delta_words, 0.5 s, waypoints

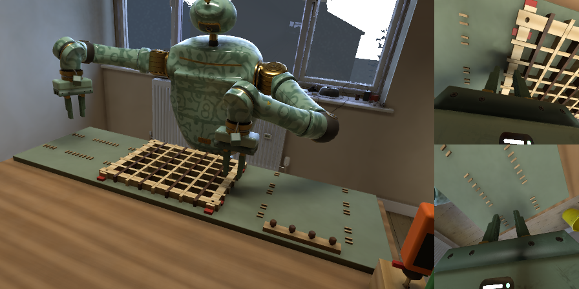R -467 326 946, 0 100 0, -67 0 -74, 30. L 74 375 694, -1 100 0, -93 -1 36, 29. Base. Camera 1231, 3 39 92, 100 -8 0

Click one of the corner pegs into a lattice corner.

R right 0 L right 87 down 1 near 155 tipaway 0 B500500500
